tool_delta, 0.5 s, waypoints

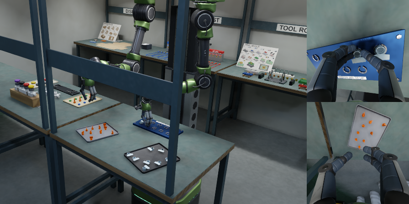R -376 678 1718, 0 100 0, 85 0 -52, 26, tips 0 -22 145, 12 21 147, -12 21 147. L -9 871 1797, 9 97 -24, -50 25 83, 12, tips 0 15 145, 12 -12 146, -12 -16 147. Base. Camera 1727, 2 37 93, 100 -4 0

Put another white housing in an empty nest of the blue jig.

R500501500500500500501t500500500i500500500m500500500 L498497503479506497488t500499500i500500500m500507498 B500500500
